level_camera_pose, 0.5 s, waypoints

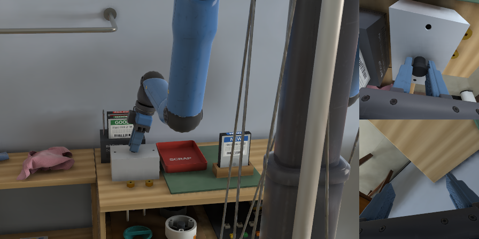R 461 609 1729, -1 99 10, -93 -4 37, 94. L -131 713 1549, -27 96 -5, 17 0 -99, 27. Base. Camera 813, 1 37 93, 100 -3 0
R615652682499599510407496537094 L467678637473596495517500401027 B500500500

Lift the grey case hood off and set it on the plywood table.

L467678637473596496517500401042
